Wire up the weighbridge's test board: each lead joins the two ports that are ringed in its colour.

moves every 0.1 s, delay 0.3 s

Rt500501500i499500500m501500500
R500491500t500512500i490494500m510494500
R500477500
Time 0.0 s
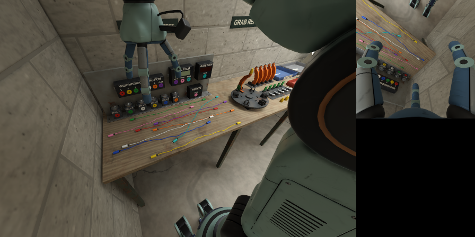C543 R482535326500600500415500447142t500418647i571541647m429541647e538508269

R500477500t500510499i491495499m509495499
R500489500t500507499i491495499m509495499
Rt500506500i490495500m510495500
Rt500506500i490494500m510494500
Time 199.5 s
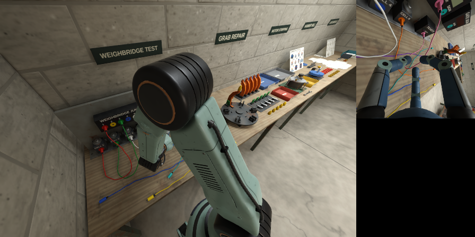C543 R492637359526548584590456497022t500481647i516509647m483510646e499524294

R545526497497519502500
R544529497497519502500
R540530498497517502500
R533531498497514502500
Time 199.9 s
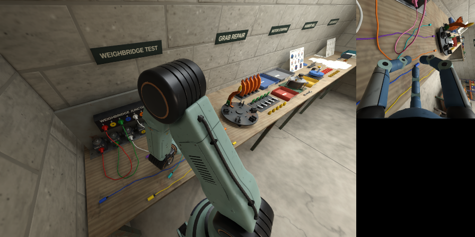C543 R514649357549553569586458471022t500481647i516509647m483510646e497530305

R525529498498510501500
R518524499499507501500
R511518500499505501500
R506510500
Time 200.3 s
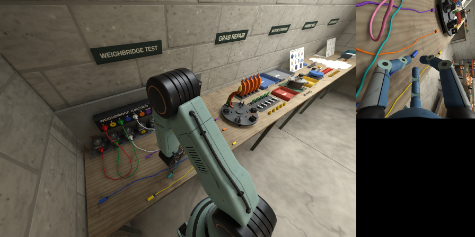C543 R528661356560556557580459456022t500481647i516509647m483510646e497537314

R502503500
hold
hold
R503501504
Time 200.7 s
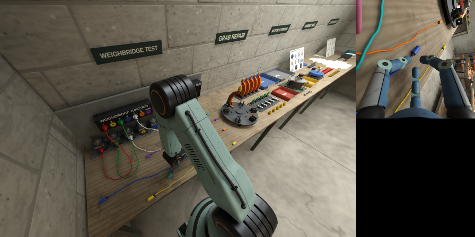C543 R533667356563557552577459452022t500481647i516509647m483510646e496544321

R507503509
R510506512500499500500
R511508512
R508509509
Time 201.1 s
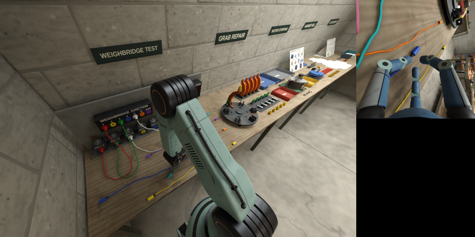C543 R534668358563558552577459452022t500481647i516509647m483510646e498545323

R505511506
R503510503
R502508502
R501506500m500499501
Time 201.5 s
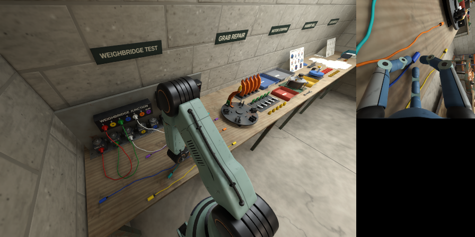C543 R538672362563558553578459453022t500481647i516509647m483510646e500549327

hold
Rt500496502m498497501
Rt500495503m497497501
Rt500500503i495497500m501495501
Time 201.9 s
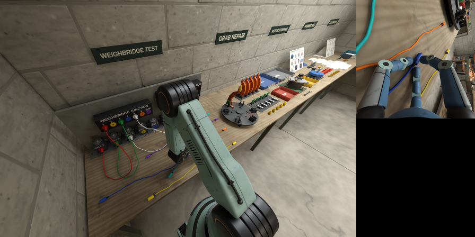C543 R538673362562557553578459452018t500485645i516509647m486511646e500550329

Rt500501502m502495501
Rt500502501m503495500
Rt500503501i495497500m503495500
Rt500498501i495497500m499498500
Ri495497500
Rt500501500i496498498m502496498
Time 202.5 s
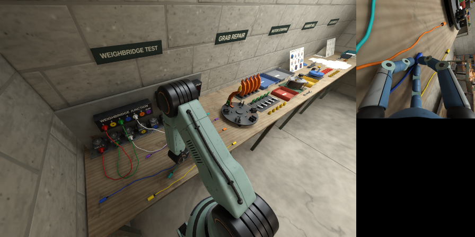C543 R538673362562557553578459453009t500489645i512507647m490508647e499550329

Rt500502500i496497497m504495498
R501503500500500500500
R501502499503500497500i495497497
R500502499506500493500
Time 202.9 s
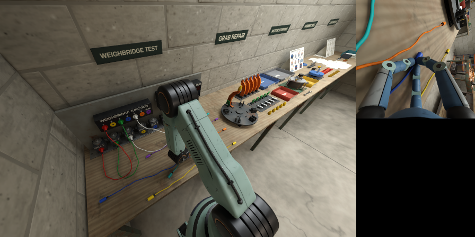C543 R538673362562557553578459453006t500490646i510506648m491508647e499550329

R500502499507500491500
R500501499506500491500
R500498499504500494500
R500495500t500503499m503495498
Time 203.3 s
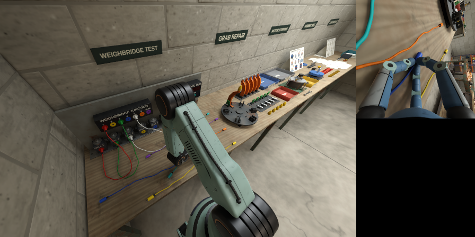C543 R538673362566550557575457450005t500490646i509505647m491508647e495556329

R500490500
R500485500i498499499
R500480500
R500479499
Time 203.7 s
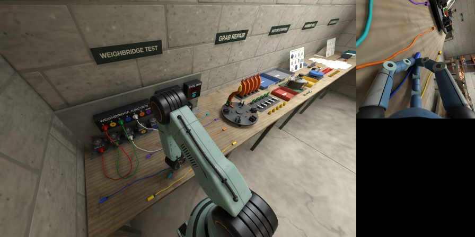C543 R538672362569542559572455448003t500489646i507504645m492507647e493559329

R500486499
R500495500
hold
hold
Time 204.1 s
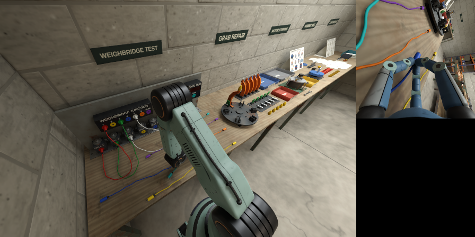C543 R538664362569542559572455448003t500489647i506503645m492507647e495550325

R495493497500498500500
R490485494500496500500
R485478492500495500500
R481474490500494500500
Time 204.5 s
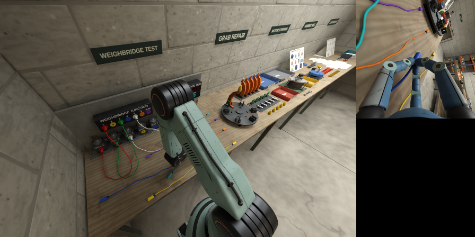C543 R538663362569542559572454448003t500489647i506503645m492507647e496549325

R474473488500491500500
R467474487501489500500
R458479487501487499500
R453486487500485499500
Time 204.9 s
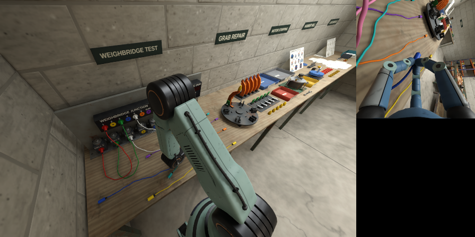C543 R530653358563543565577455455003t500489647i506503645m492507647e495538313

R450494488500484500500
R448498489500484500500
R450503492500483500500
R454507495500482500500
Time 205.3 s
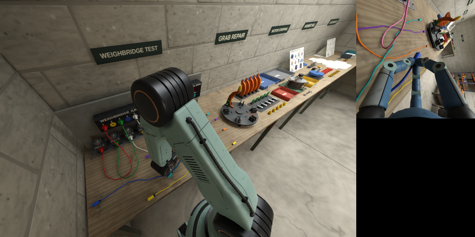C543 R512645353549542577584454471003t500489647i506503645m492507647e490532300

R460511500500481500500
R466515505500481500500
R472518509500481500500
R476520512500481501500
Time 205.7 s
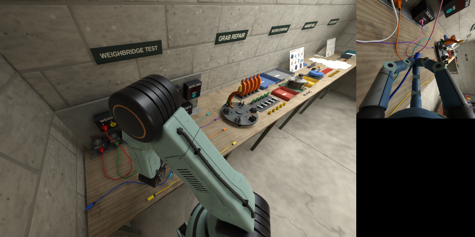C543 R490647350528541587589454494003t500489647i506503645m492507647e483535295

R479519516500480501500
R482517520500480500500
R485515525500481500500
R488513529500481500500
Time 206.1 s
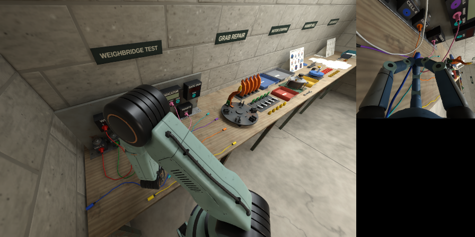C543 R478654353506541591588454515003t500489647i506503645m492507647e480541298

R492510534500481500500
R496509537500481501500
R501507537500483501500
R504506536501485500500
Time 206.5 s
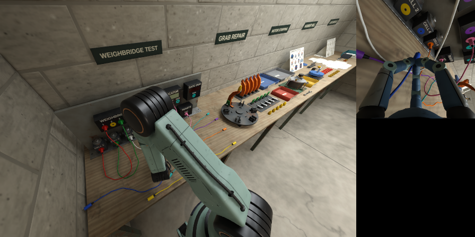C543 R470660363481541589580454539003t500489647i506503645m492507647e482547310

R503506532501489500500
R501507528500493500500
R497507522
R495505516
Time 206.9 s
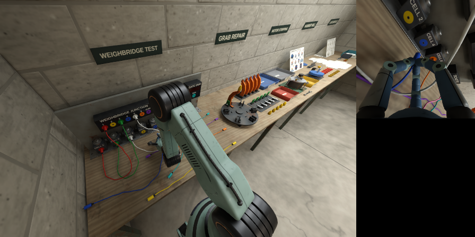C543 R468664379457540581567454558003t500489647i506503645m492507647e497552328

R497503508
hold
R500500500
hold
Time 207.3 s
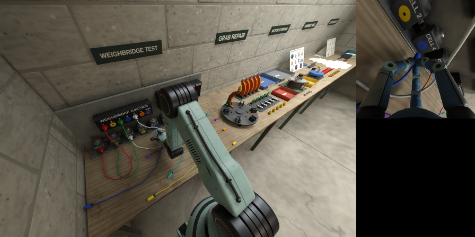C543 R466666387454540579564454561003t500489647i506503645m492507647e500554331

hold
R498500504
R495500508
R493499510
R493499510
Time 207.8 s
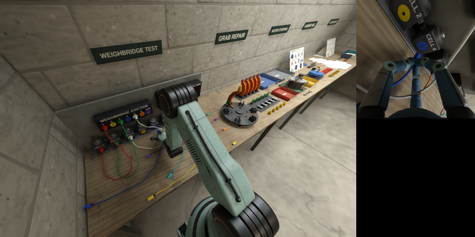C543 R466667388454541579564454561003t500489647i506503645m492507647e500554331

R493499510
R494500509
R495500508
R496500507
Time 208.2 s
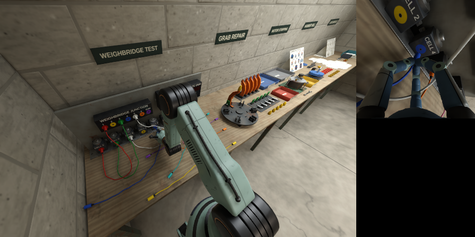C543 R464666392454541579564454561003t500489647i506503645m492507647e499555331

hold
hold
hold
R499501503506499504500t500505498i497499499m506496497
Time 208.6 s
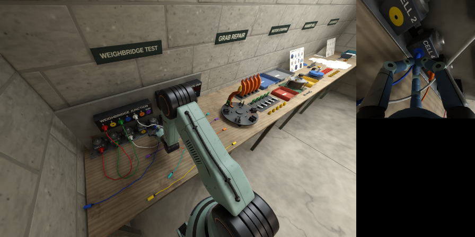C543 R461667395454541579564454561003t500489647i506503645m491506647e499555332

R498502504513499508500t500506497i495497497m508494495
R497503504515498509500t500507497i495497497m509494495
R496502505515498509500i495497497
R495501508510498506500
